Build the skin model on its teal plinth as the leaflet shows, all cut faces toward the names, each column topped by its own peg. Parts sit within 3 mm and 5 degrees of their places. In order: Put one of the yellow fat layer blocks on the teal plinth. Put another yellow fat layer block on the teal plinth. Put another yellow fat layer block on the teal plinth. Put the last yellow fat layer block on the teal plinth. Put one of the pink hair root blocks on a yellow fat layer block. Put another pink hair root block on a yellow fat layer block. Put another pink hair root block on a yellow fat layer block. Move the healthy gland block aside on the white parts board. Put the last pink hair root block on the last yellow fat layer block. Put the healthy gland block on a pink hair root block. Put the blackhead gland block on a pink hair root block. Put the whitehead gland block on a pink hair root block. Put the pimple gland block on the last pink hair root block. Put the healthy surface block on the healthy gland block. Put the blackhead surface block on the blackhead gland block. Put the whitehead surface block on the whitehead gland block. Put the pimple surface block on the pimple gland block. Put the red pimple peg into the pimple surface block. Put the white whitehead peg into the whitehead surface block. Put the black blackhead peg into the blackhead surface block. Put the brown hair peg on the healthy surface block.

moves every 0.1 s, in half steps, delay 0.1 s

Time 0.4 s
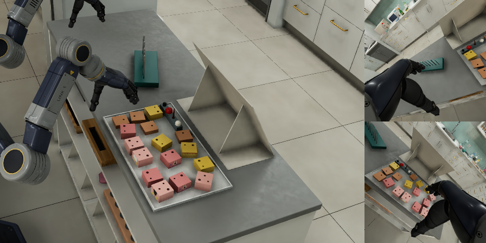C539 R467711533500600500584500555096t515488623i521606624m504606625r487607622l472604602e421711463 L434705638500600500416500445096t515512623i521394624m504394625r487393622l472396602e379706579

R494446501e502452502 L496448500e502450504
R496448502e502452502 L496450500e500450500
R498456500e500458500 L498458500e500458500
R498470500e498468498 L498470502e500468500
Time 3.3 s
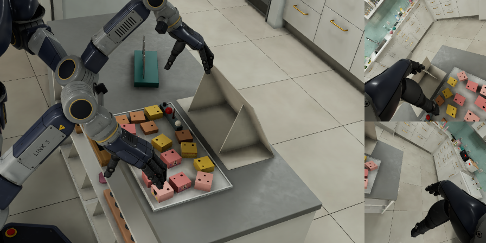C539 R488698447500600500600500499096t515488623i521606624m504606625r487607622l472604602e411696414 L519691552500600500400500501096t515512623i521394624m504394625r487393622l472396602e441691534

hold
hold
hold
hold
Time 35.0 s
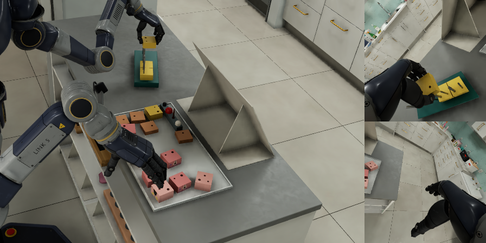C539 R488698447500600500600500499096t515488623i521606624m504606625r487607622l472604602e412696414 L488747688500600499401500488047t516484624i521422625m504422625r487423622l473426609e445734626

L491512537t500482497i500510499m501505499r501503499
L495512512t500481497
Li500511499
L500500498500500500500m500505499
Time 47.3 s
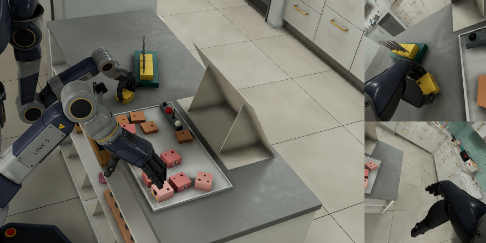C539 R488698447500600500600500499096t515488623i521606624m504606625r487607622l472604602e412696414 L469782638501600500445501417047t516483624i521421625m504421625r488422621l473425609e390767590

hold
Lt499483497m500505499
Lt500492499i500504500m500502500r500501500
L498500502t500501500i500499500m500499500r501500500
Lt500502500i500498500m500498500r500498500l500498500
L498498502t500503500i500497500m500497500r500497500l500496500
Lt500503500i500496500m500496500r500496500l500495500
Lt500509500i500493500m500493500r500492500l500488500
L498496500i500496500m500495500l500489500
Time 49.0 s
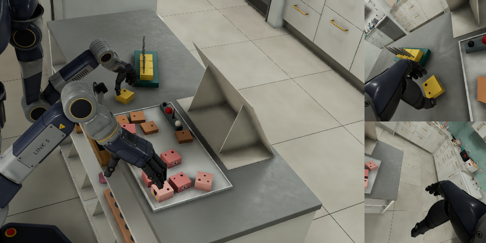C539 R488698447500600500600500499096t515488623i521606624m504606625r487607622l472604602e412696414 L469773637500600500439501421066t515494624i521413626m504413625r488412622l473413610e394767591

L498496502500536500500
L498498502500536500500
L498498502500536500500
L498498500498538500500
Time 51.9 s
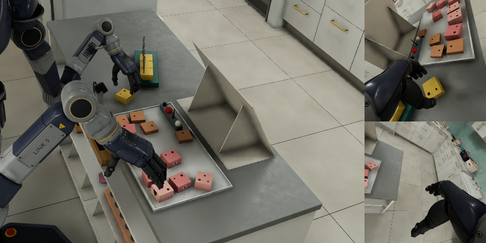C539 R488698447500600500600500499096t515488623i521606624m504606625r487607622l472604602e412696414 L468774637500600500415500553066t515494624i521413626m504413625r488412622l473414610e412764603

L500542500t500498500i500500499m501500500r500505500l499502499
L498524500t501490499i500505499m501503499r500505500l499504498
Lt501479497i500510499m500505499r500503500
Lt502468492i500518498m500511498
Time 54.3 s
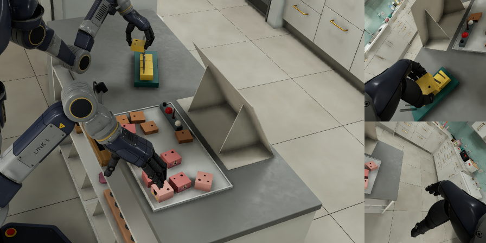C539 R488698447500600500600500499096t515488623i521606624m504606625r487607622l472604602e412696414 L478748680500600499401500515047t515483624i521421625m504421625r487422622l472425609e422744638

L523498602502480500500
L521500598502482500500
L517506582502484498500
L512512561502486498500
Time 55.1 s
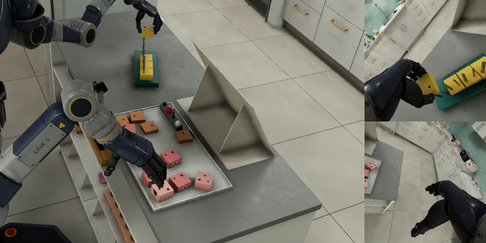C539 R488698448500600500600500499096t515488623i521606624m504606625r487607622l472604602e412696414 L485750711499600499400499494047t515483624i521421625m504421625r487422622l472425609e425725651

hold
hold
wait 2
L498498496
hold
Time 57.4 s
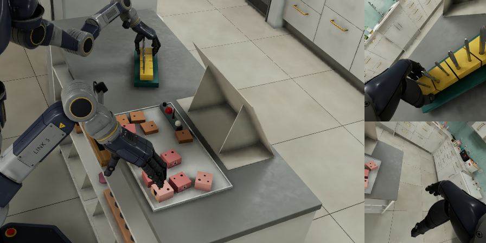C539 R488698447500600500600500499096t515488623i521606624m504606625r487607622l472604602e412696414 L485776710500600499400500497047t515483624i521421625m504421625r487422622l472425609e423733647

Lt500492499i500505500m501503500r500501500
L498498498t500501500i500501500m500501500r500501500
L498496498t500501500i500499500m500498500r500498500l500498500
Lt500502500i500497500m500497500r500497500l500497500
L496494500t500503500i500496500m500496500r500495500l500495500
Lt500509500i500492500m500492500r500492500l500489500
L498496500t500507500i500495500m500495500r500494500l500489500
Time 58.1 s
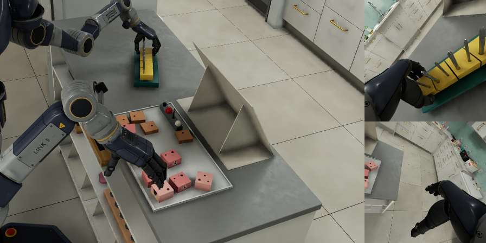C539 R488698447500600500600500499096t515488623i521606624m504606625r487607622l472604602e412696414 L485775710500600499400500497054t515487624i521418626m504418625r487419622l472422609e423733647

L500492500
L498474498
L498450498
L498422500
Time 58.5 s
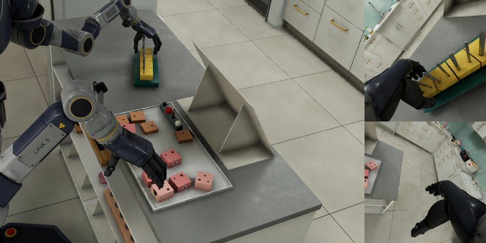C539 R488698448500600500600500499096t515488623i521606624m504606625r487607622l472604602e412696414 L485773710500600499400500497065t515493624i521413626m504413625r487413622l472411609e423733647

L499404494t500498500r500501500l500501500
L497414468t500499500i500501500m500501500
L494438437
L492470411
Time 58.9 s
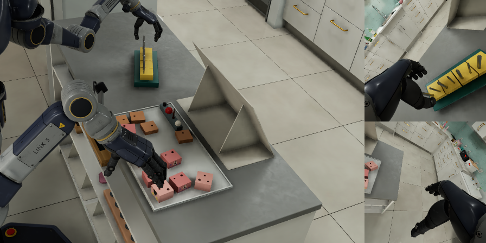C539 R488697448500600500600500499096t515488623i521606624m504606625r487607622l472604602e412696414 L485755708500600499400500497064t515492624i521413626m504413625r487413622l473412609e424730648

L491492397498498500500
L492502391498496502500
L490502391
L490502391500498500500
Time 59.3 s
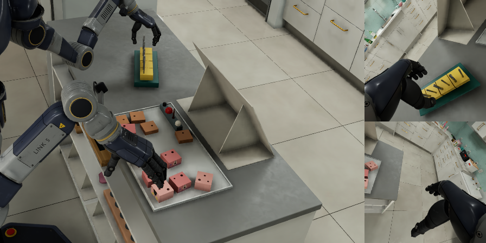C539 R488698447500600500600500499096t515488623i521606624m504606625r487607622l472604602e412696414 L483751687500600500400500495064t515492624i521414626m504414625r487414622l473412609e424744637

L490502393498498500500
L492502393498498500500
L492504393498496500500
L492510391
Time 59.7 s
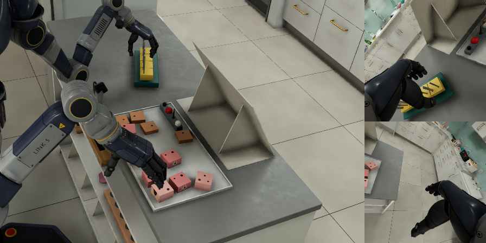C539 R488698447500600500600500499096t515488623i521606624m504606625r487607622l472604602e412696414 L482752664500600500400500493064t515492624i521414626m504414625r487414622l473412609e421754624

L492514393498498502500
L491518397500498502500
L491524397500498500500
L491526397498498500500
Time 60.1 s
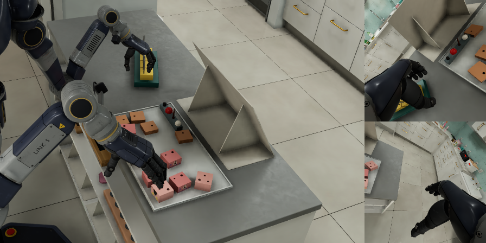C539 R488698447500600500600500499096t515488623i521606624m504606625r487607622l472604602e412696414 L480755640500600500400500491064t515492624i521414626m504414625r487414622l473412609e415761611

L491526397498498500500
L491526399500498500500
L491526399500498500500
L491526399500496500500
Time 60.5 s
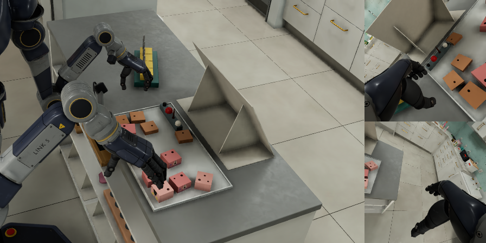C539 R488698447500600500600500499096t515488623i521606624m504606625r487607622l472604602e412696414 L478760618500600500401500489064t515492624i521414626m504414625r487414622l473412609e405766600

L491526399
L491526399498498500500
L491524403498498500500
L493520421500498500500
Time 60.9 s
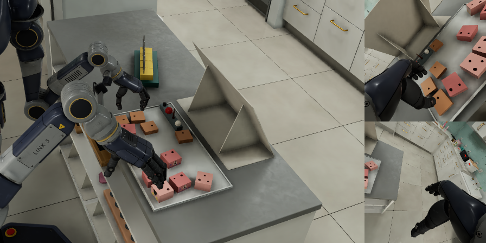C539 R488698447500600500600500499096t515488623i521606624m504606625r487607622l472604602e412696414 L477766595500600500401500487064t515492624i521414626m504414625r487414622l473412609e395768594

L495514443
L497508472
hold
L498500502
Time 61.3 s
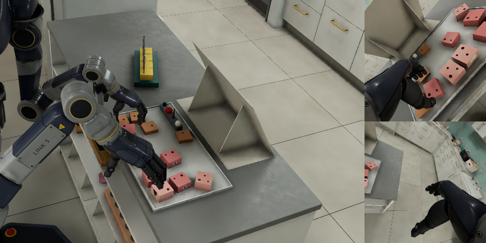C539 R488698447500600500600500499096t515488623i521606624m504606625r487607622l472604602e412696414 L476769582500600500401500486064t515492624i521414626m504414625r487414622l473412609e392768593

hold
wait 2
L498500504
L497500506
hold
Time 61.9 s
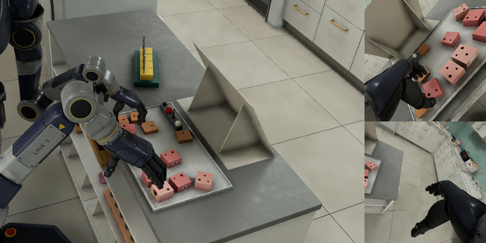C539 R488698447500600500600500499096t515488623i521606624m504606625r487607622l472604602e412696414 L476770582500600500401500486064t515492624i521414626m504414625r487414622l473412609e392768593

hold
hold
L500512504
L500526504500498500500
L498536504
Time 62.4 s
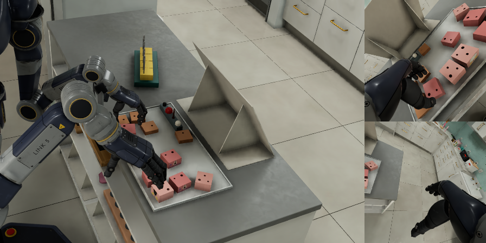C539 R488698447500600500600500499096t515488623i521606624m504606625r487607622l472604602e412696414 L476770582500600500401500486064t515492624i521414626m504414625r487414622l473412609e391768593

L498538502t500496500i500503500m500504500r500504500l500505500
L498536502t500490500i500510500m500505500r500510500l500506500
L498530502t500495500i500506500m500505500r500505500l500505500
L498516502t500496500i500505500m500505500r500505500l500505500
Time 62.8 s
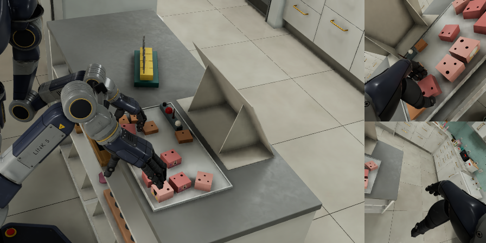C539 R488698447500600500600500499096t515488623i521606624m504606625r487607622l472604602e412696414 L476778583500600500401500485056t515489625i521418626m504417625r487418622l473416609e385767591

Lt500501500i500500499m500505500r500503500
Lt501494500i500504500m500501500r500505500l500505500
Lt501482497i500509499m500502499
L498500502t502470493i499515497m500505498r500504499
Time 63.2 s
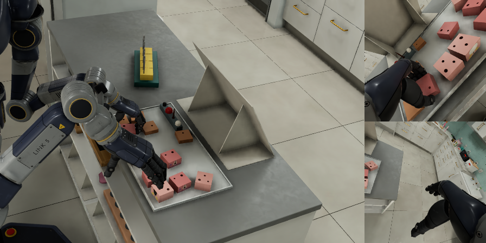C539 R488698447500600500600500499096t515488623i521606624m504606625r487607622l472604602e412696414 L476780583500600500401500485050t515487625i521422625m504422625r487423622l473422609e383767591

Lt502469492i499516497m500507498r500505499
L498496502t501472494i500518497m500508499l500503500
L498478502t500475495i500517498r501504499
L499456508t500478495i500515498m500507499
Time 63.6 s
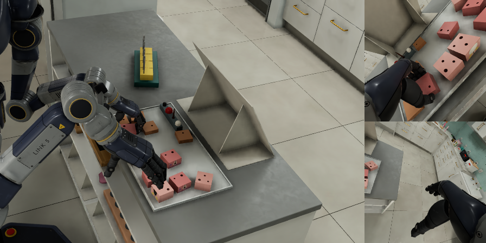C539 R488698447500600500600500499096t515488623i521606624m504606625r487607622l472604602e412696414 L476780583500600500401500485047t516483624i521422625m504422625r487423622l473424609e383767591

L503436530t499482497i500511498m500505499r501503499
L507426557t499487498i500509498m500503499r500502500
L508438583498502500500t498490499i500507499m500502500r500501500
L511456601498504500500t499491499
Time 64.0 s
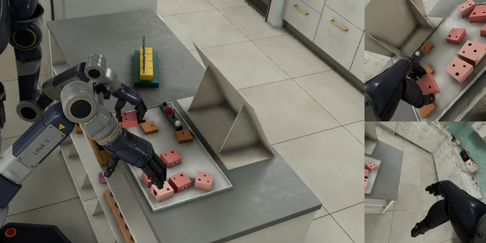C539 R488698447500600500600500499096t515488623i521606624m504606625r487607622l472604602e412696414 L477768589500600500401500485047t515485625i521423625m504423625r488423622l473426609e393768593

L512464610500504500500t499489499e551492533
L512466610t500487498e554488543
L512466610502502500500t500486498i500508499
L512466608500504500500m501503499
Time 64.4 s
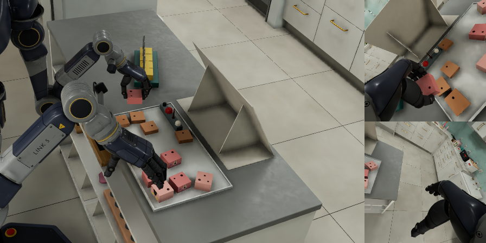C539 R488698447500600500600500499096t515488623i521606624m504606625r487607622l472604602e412696414 L480760611500600500401500487048t514486625i521423625m504422626r487423622l473426609e405766600

L512464608t501485498
L512466610500502498500
L512468610502502498500i499509499
L512472610502502500500t501484498
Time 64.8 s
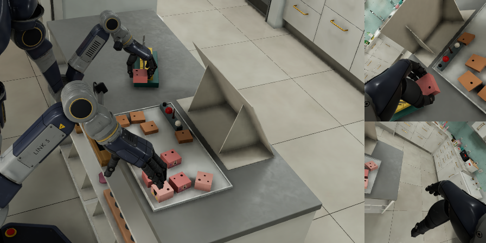C539 R488698447500600500600500499096t515488623i521606624m504606625r487607622l472604602e412696414 L483752635500600499401500490048t515485624i521423625m505422625r487422622l473426609e416761611

L514478610500502500500m500504499
L512486610500502498500
L509496597502502498500
L507506577502502500500
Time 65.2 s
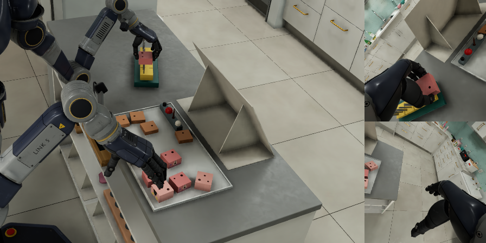C539 R488698447500600500600500499096t515488623i521606624m504606625r487607622l472604602e412696414 L487748658500600499400500492048t515485625i521423626m504422625r487422622l473426609e423752624

L504512545
L503512516
L500508502
Lt500486498
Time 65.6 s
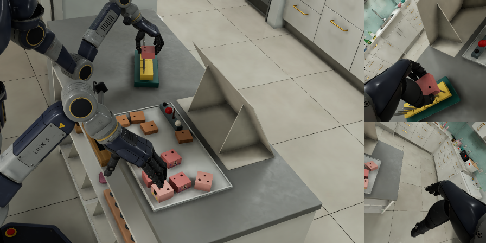C539 R488698447500600500600500499096t515488623i521606624m504606625r487607622l472604602e412696414 L488750670500600500400500493048t515485625i521423626m504422625r487422622l473426609e424749629

hold
hold
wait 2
L496496498
hold
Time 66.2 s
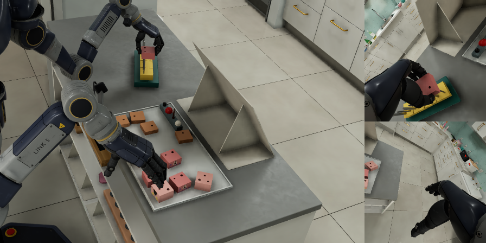C539 R488698447500600500600500499096t515488623i521606624m504606625r487607622l472604602e412696414 L488751670500600500400500493048t515485625i521423626m504422625r487422622l473426609e424749628

L498498498
hold
hold
L496502498498504500500
L497506494
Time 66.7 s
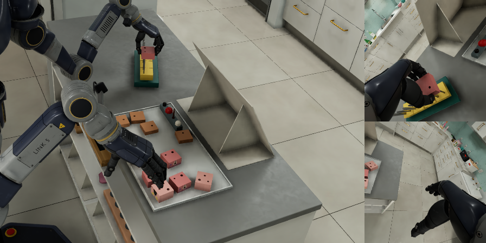C539 R488698447500600500600500499096t515488623i521606624m504606625r487607622l472604602e412696414 L488750669500600500400500493048t515485625i521423626m504422625r487422622l473426609e424750628

L496512496498502500500
L498516498
L498532500
L498554500t501485498i500509499m499503500
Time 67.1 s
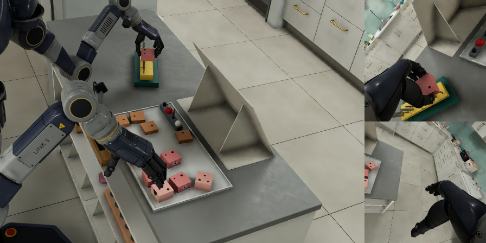C539 R488698447500600500600500499096t515488623i521606624m504606625r487607622l472604602e412696414 L488752668500600499400500495048t515485624i521423626m504422625r487422622l473426609e424750627

L496572500t501483497i500510498
L498574502t502482497i500511498m500504499
L498550502t501493499i500508499m500504499r500502500l500502500
L496528500t500511502i500492501m500499500r500499500l500495500
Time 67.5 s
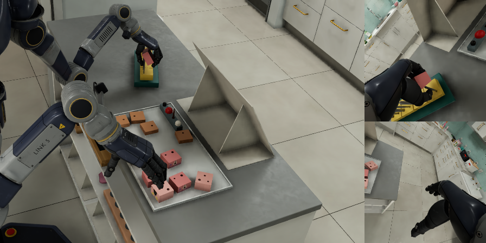C539 R488698447500600500600500499096t515488623i521606624m504606625r487607622l472604602e412696414 L488765668499600499400499495029t515472622i521431624m504425625r488424622l473426609e420755623

L498512498t501515503i500489502r500499500
Lm500497501r500499500
Lt500503500i500498500
hold
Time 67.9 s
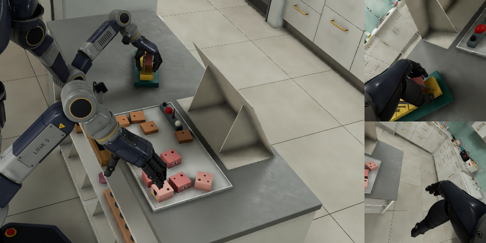C539 R488698447500600500600500499096t515488623i521606624m504606625r487607622l472604602e412696414 L488769668500600499400500495045t515484625i521423626m504425625r488423622l473422609e418756621

Li500501500
Lt500499500i500501500
hold
Lt500501500i500499500m500498500r500498500l500498500
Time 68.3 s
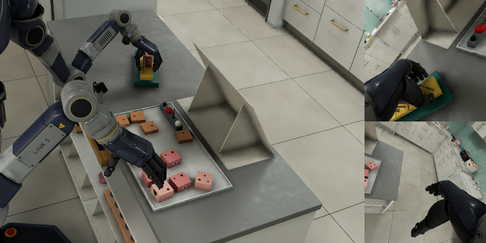C539 R488698447500600500600500499096t515488623i521606624m504606625r487607622l472604602e412696414 L488769668500600499400500495044t515483624i521424625m504424625r488423622l473422609e418756621

L498482500t500510500i500490500m500490500r500490500l500490500
L498458500t500513500i500487500m500487500r500487500l500489500
L498434502
L498418502
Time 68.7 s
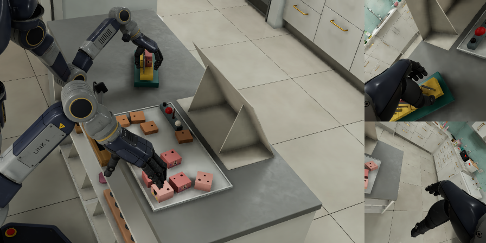C539 R488698447500600500600500499096t515488623i521606624m504606625r487607622l472604602e412696414 L488765668500600499400500495060t515490625i521416626m504415626r488415622l473412609e420755623

L500432504500494502500l500498499
L499460508500486504500
L501482508499478506500
L501492508501470508500
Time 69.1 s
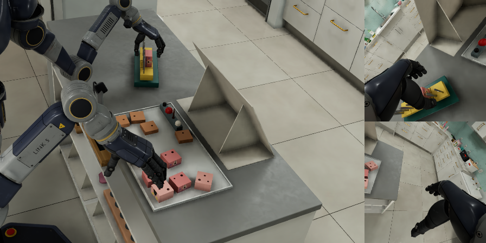C539 R488698447500600500600500499096t515488623i521606624m504606625r487607622l472604602e412696414 L488752669499600499401498490070t515496625i521411625m504411625r488410622l473411609e424750628

L501496510501466510500l499497499
L499496510501464510500
L501498510503464510500
L501500512505464511500
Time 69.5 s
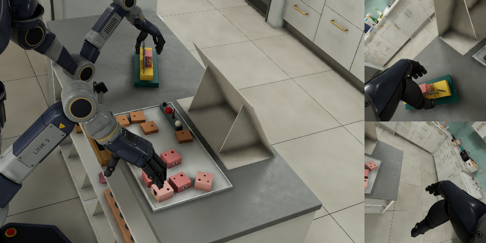C539 R488698447500600500600500499096t515488623i521606624m504606625r487607622l472604602e412696414 L488751671492600498406492466070t515496624i521411625m504411625r488410622l473411609e427749627

L501500512505464511500
L501498512505464509500
L501498512505464509500
L501500512507466511500
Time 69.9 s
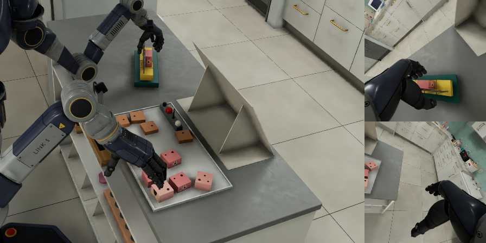C539 R488698447500600500600500499096t515488623i521606624m504606625r487607622l472604602e412696414 L489751674485599498420487441070t515496624i521411625m504411625r488410622l473411609e429747627

L501500512507466511500
L501498514507464511500
L501498512507464511500
L501500512509466511500
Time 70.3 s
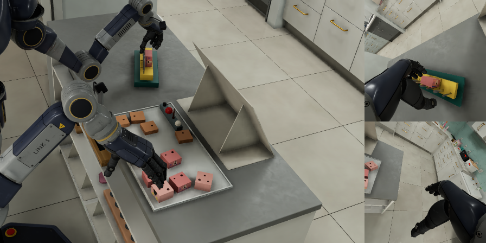C539 R488698447500600500600500499096t515488623i521606624m504606625r487607622l472604602e412696414 L489751677478597498440484422070t515496624i521411625m504411625r488410622l473411609e433745627

L501500512511466511500
L501498512511466509500
L499498512511466509500
L501500512511466511500
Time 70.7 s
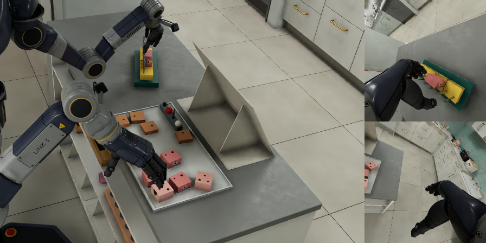C539 R488698447500600500600500499096t515488623i521606624m504606625r487607622l472604602e412696414 L489751679471596498464487408070t515496624i521411625m504411625r488410622l473411609e437741627

L501500512511466511500
L501498512513466511500
L501498512513466509500
L501500512513468509500
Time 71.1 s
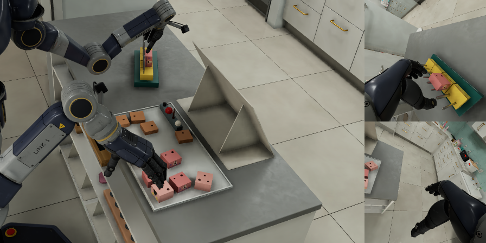C539 R488698447500600500600500499096t515488623i521606624m504606625r487607622l472604602e412696414 L490750682464593498490493401070t515496624i521411625m504411625r488410622l473411609e442736627

L499500508509478507500
hold
hold
L496498502500500500500
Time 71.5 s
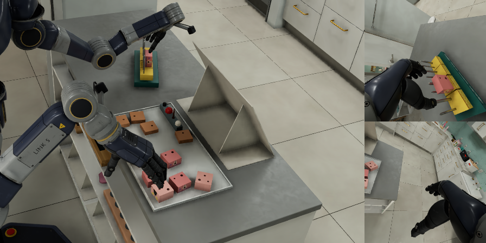C539 R488698447500600500600500499096t515488623i521606624m504606625r487607622l472604602e412696414 L490750684460591497507500400070t515496624i521411625m504411625r488410622l473411609e446731628

Lt500501500i500498500m500502499
L498500500t500505500i499493500m500517494r500511498l500501500
Lt500511500i496489500m501534479r500530488l502523501
Lt500514499i495488499m502540458r502545465l506546484
